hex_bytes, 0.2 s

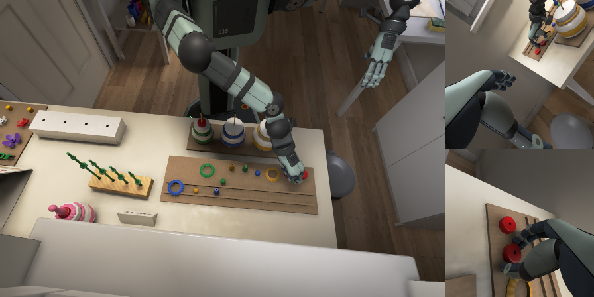R 236 710 286, 0 100 -1, 63 -1 -77, 32, tips 12 16 105, 20 61 105, 6 61 105, -8 34 55. L 456 517 551, 0 100 0, 28 0 96, 81, tips 12 21 97, 18 -100 98, 4 -100 99, -10 -101 95. Base. Camera 1478, 2 88 47, 100 -2 0

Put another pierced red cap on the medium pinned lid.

800800800800800800D788068198028007DB8008007DB800800800800800800800800800800000800800800800800800800800800800800800800800800
